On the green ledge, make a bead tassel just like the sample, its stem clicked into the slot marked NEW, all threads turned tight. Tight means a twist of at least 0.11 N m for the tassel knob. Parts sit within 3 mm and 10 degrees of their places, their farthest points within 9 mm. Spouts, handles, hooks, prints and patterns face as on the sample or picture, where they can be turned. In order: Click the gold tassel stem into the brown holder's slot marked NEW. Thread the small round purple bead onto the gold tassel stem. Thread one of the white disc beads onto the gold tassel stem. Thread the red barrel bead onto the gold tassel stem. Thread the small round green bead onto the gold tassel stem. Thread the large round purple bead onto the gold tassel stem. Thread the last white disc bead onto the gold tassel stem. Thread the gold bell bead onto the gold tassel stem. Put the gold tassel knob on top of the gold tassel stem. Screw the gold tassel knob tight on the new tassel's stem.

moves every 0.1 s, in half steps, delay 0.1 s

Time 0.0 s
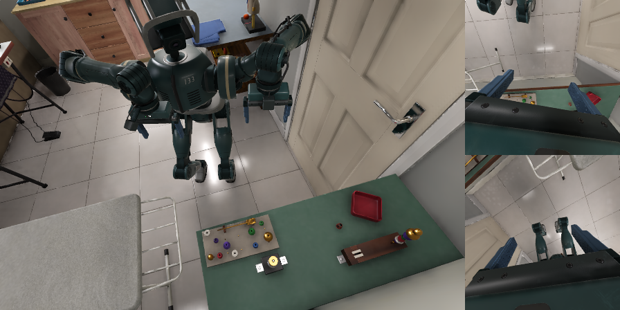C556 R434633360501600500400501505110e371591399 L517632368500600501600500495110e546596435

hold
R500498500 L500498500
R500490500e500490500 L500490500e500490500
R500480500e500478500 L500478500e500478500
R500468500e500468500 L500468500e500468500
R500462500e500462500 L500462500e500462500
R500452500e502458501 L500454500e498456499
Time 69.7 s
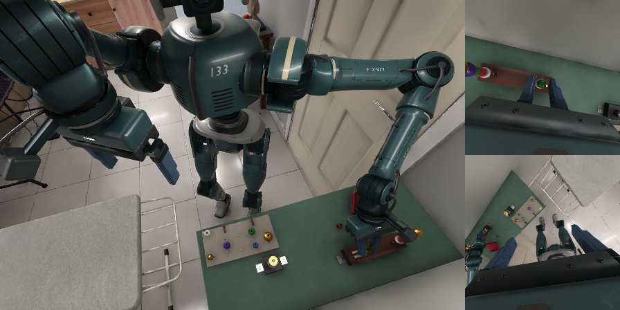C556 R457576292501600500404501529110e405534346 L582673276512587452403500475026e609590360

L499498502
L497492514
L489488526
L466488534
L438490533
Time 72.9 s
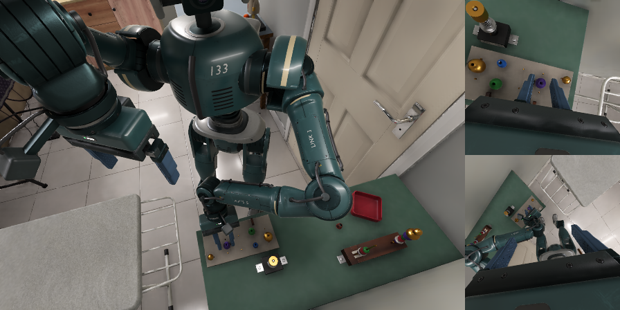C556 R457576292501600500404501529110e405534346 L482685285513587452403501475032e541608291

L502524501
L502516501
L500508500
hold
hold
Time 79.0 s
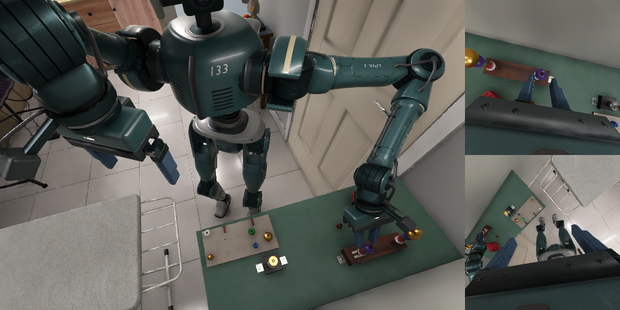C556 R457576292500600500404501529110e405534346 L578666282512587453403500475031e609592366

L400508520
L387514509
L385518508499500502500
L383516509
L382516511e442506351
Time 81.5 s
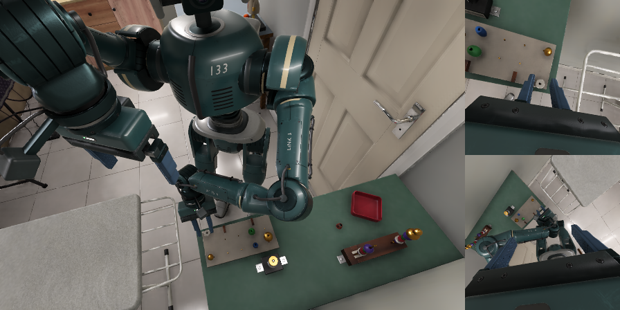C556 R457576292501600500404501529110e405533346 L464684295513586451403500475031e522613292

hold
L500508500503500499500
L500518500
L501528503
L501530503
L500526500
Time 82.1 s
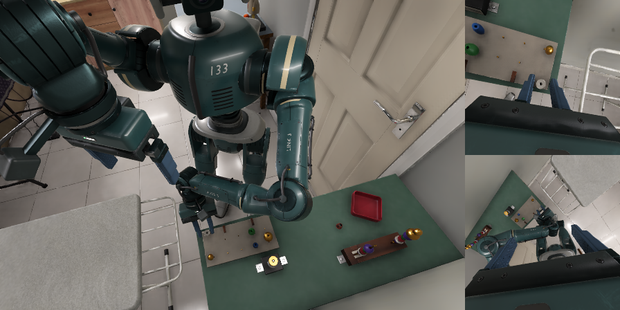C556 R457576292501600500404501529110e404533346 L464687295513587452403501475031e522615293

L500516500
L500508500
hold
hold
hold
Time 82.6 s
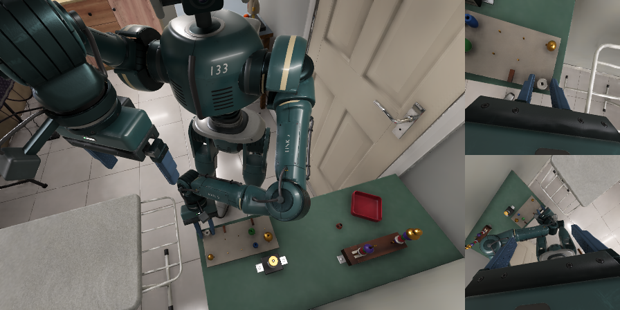C556 R457576292501600500404501529110e404533346 L464691295513587452403501475031e522617293

L500500500501500498469
hold
hold
hold
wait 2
L500492500
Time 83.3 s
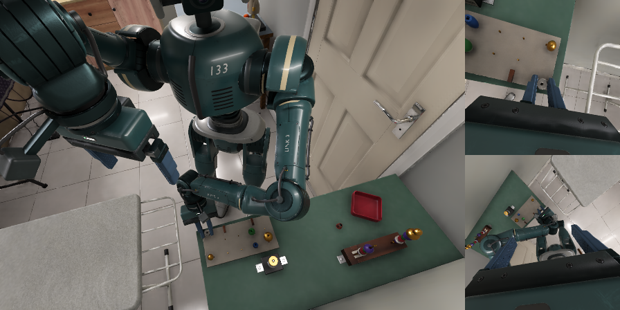C556 R457576292500600500404501529110e404533346 L464691295514587453403502475020e521617294

L500476500
L513460497
L537448494
L564450493
L588460491
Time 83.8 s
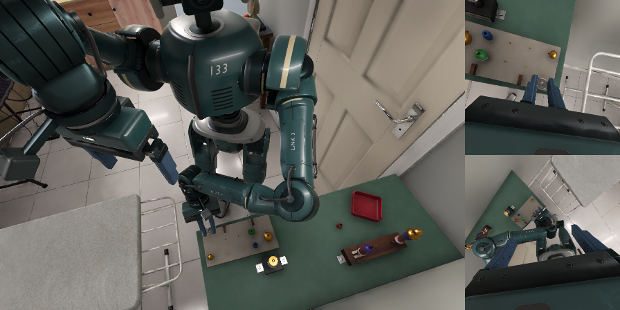C556 R457576292501600500404501529110e404533346 L469682294513587453403501475020e526613292

L599470490500500500500e599462495
L605474489498500499500e606460503
L605476489498500499500e609464516
L605476489e614464527
L604476490e615462539
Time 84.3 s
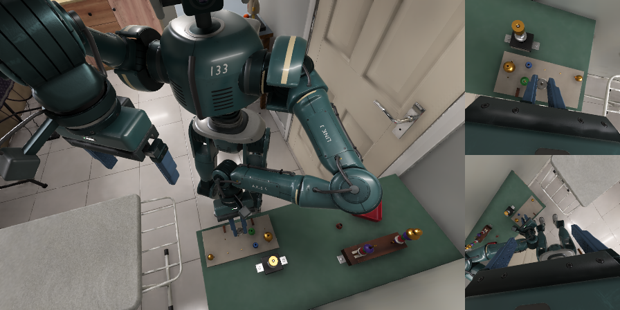C556 R457576292501600500404501529110e405534346 L496674292513587452403501475020e552603292

L607474490
L605474489498500499500
L605474489
L607476490
L607474490
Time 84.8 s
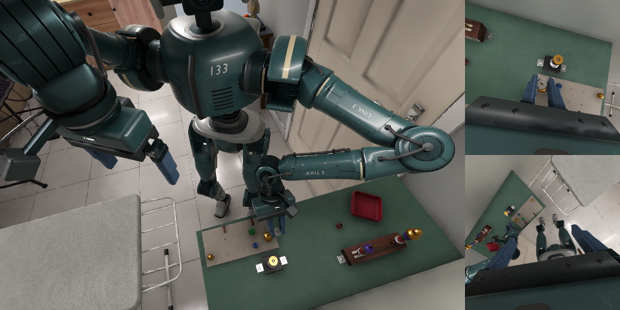C556 R457576292501600500404501529110e404533346 L524667289512587452403500475020e584594308

L607474490
L607474490
L607474490
L607474490499498497500e537506638
L607474490e522512628
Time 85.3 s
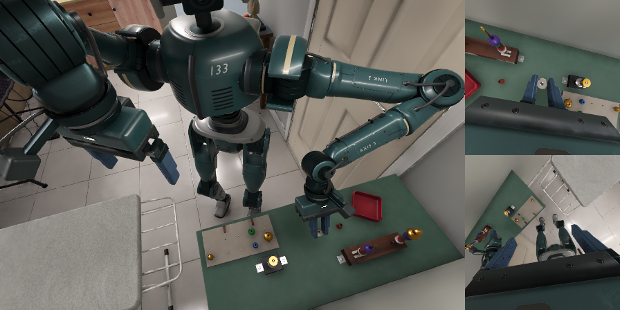C556 R457576292501600500404501529110e404533346 L551661286512587452403500475020e606590344

L607476492e509512617
L600478489
L589480480
L567484478
L542492484
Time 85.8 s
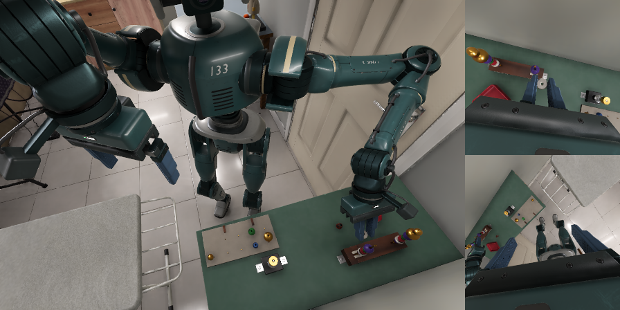C556 R457576292501600500404501529110e405534346 L577655282513587452403500475020e609592370

L521496490
hold
hold
hold
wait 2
L502502487502502501500e501506489
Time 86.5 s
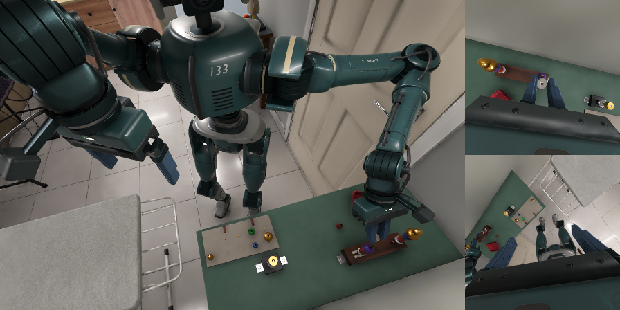C556 R457576292500600500404501529110e405534346 L581654280513586451403500475020e609591372

L506504476e500508478
L506508476502500501500
L505512487502500501500
L503516495
L501518498
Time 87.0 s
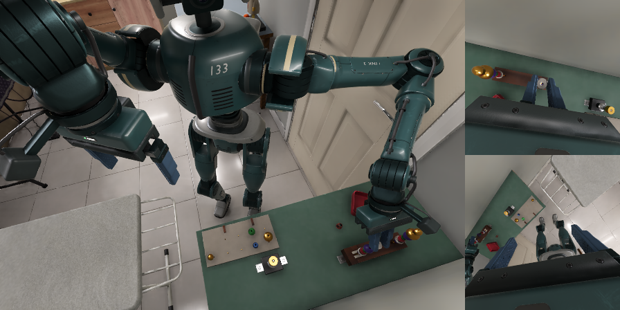C556 R457576292500600500404501529110e404533346 L581655276512587453403500475020e609592367

L498526499
L498534499
L500532500
L500524500
L500512500
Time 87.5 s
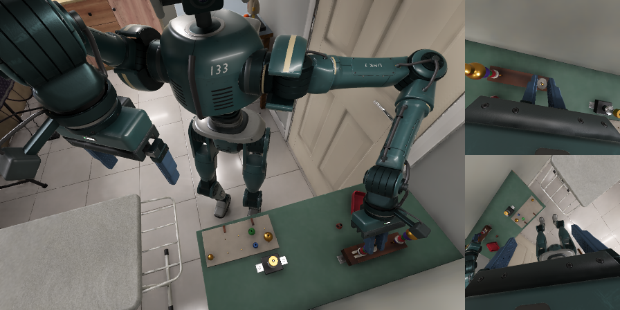C556 R457576292500600500404501529110e404533346 L582663276512587453403500475020e609591365

hold
L500500500
hold
L500500500500500500518
hold
hold
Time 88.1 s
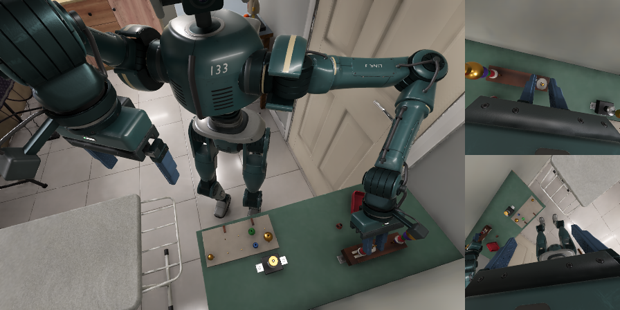C556 R457576292501600500404501529110e404533346 L582664276512587453403500475026e609591364

hold
L499498502
L497494514
L488488528
L465492538e500504522
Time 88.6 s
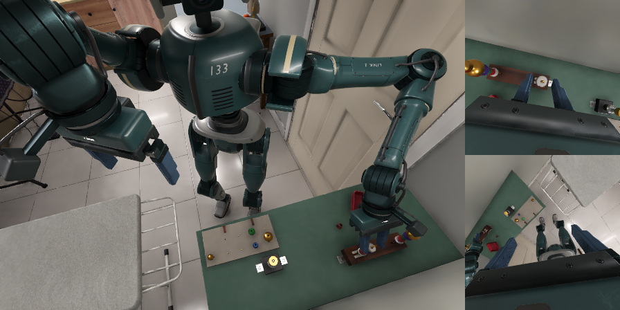C556 R457576292501600500404501529110e404533346 L581664277512587453403500475038e609591365

L438502538e501508503
L412518527e502506461
L398528515498500499500
L391536511
L390536513499500502500
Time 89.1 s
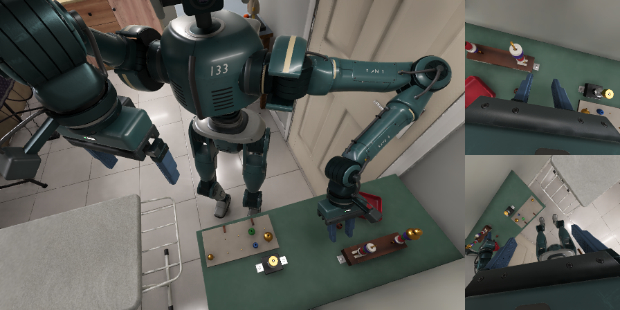C556 R457576292500600500404501529110e405534346 L561667286513587452403500475038e609592359

L388534512
Re501500498 L390534513e437516351
L387536514
L389536515499498502500
L398532510
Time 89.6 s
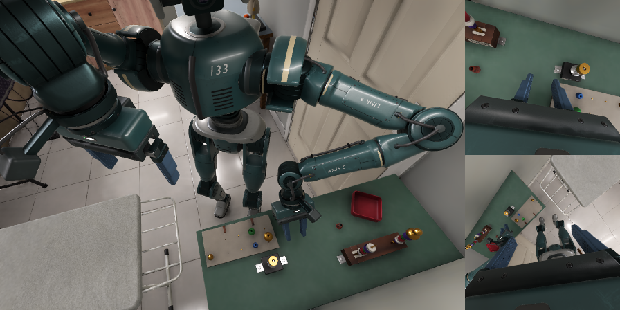C556 R457576292500600500404500529110e405534346 L532676289513587452403500475038e595594321

L411532511
L443530506
L473526504
L495514502
hold
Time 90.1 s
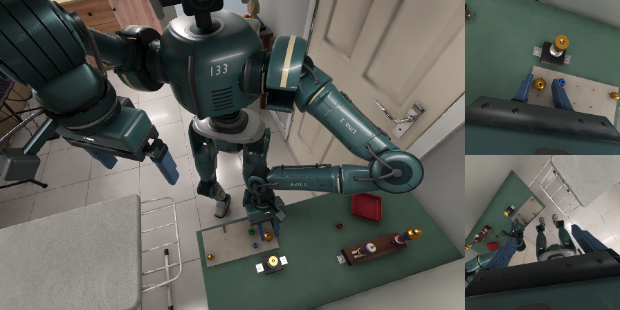C556 R457576292500600500404501529110e405534346 L516683291513586451403500474038e576604303

hold
hold
hold
L500510500502500501500
L500518500503502499500
L500528500503502499500
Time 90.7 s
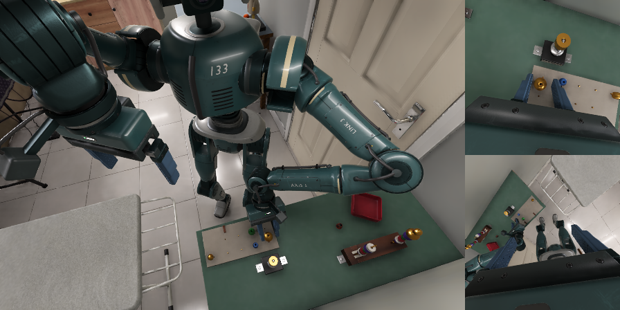C556 R457576292501600500404501529110e405534346 L517685291513587452403500475038e576605303

L500532500
L500526500e488510496
L500516500e493504496
L500508500e495500497
Le498500499
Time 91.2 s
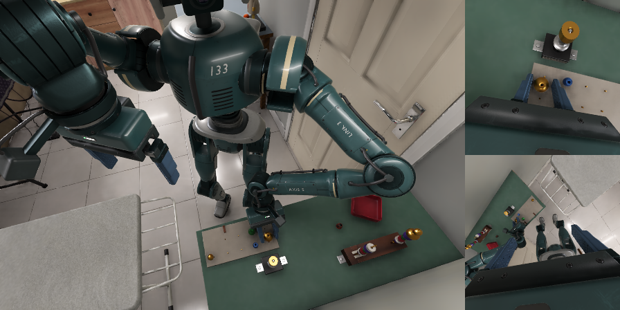C556 R457576292501600500404501529110e405534346 L517691291513587453403501475038e574607303

hold
hold
L500500500500500500462
hold
hold
hold
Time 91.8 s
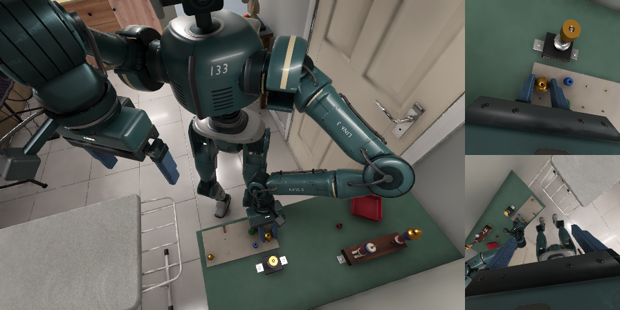C556 R457576292501600500404501529110e405534346 L517691291513587453403501475030e574607303

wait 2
L500492500
L500478500
L510460498
L529444497
L552438495
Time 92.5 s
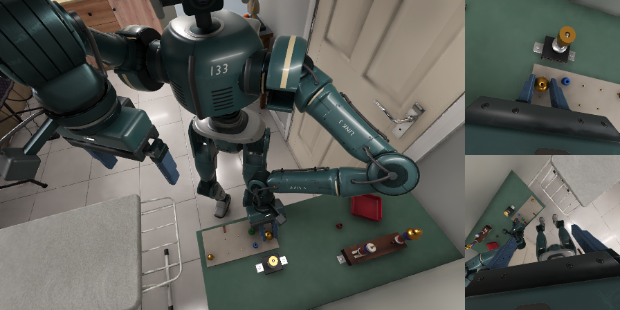C556 R457576292501600500404501529110e405534346 L517687291513587453403501476029e576605303

L576444492
L590454490
L597456491
L597456491499500497500
L597456491
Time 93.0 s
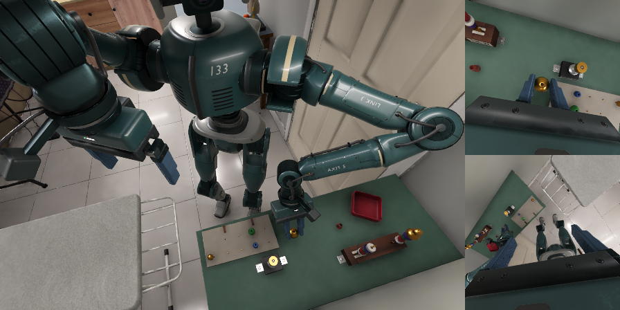C556 R457576292501600500404501529110e404534346 L537673289512587453403500476029e598593324

L595456490498498499500
L595456490
L595456490e519498625
L595456490e508500607
L591462486e501498581
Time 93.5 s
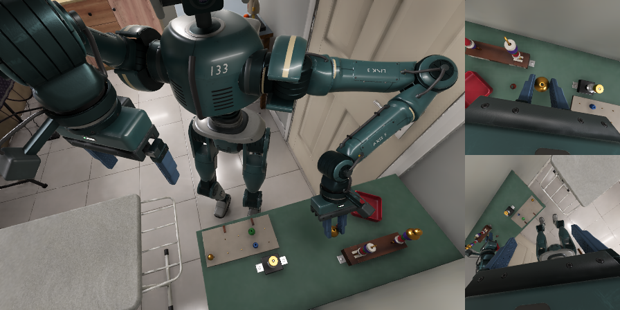C556 R457576292501600500404501529110e404534346 L561661287512587452403500475029e609590359

L580472480e499496551
L560482479e499502529
L539488482
L521496490
hold
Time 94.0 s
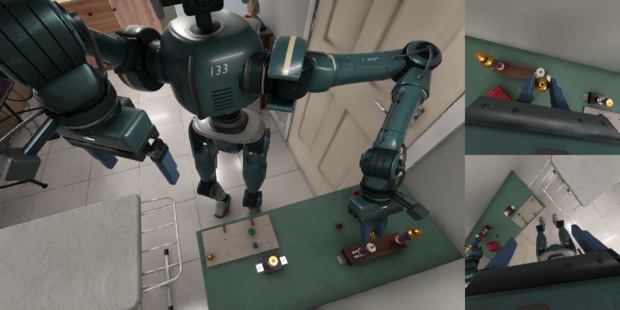C556 R457576292501600500404501529110e405534346 L579654282512587452403500475029e609590372

L500500500
hold
hold
hold
L502502487
L506504476
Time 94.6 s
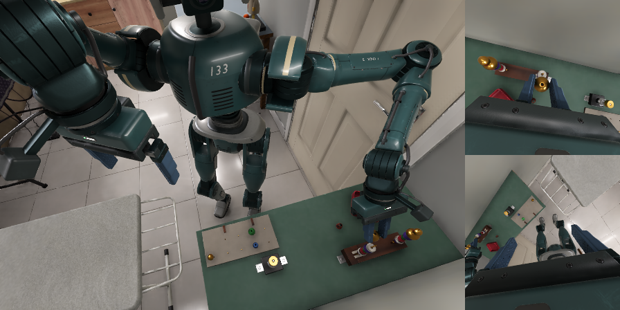C556 R457576292500600500404501529110e405534346 L580654282513587452403500475029e609590372

L506506471502502501500
L506508476
L505512487
L502514496
L500520500
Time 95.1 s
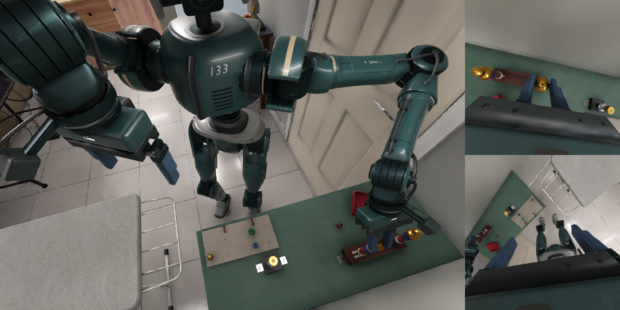C556 R457576292500600500404501529110e405534346 L582655276512587452403500476029e609589366

L500526500
L500528500
L500522500
L500512500
hold
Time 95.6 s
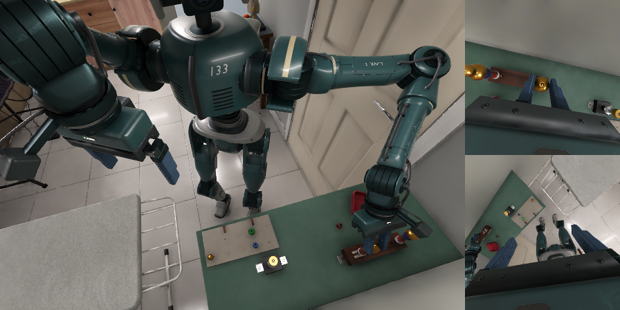C556 R457576292500600500404501529110e405534346 L582662276512587452403500475029e609589364

hold
L500500500500500500510
L500500500500500500508
hold
hold
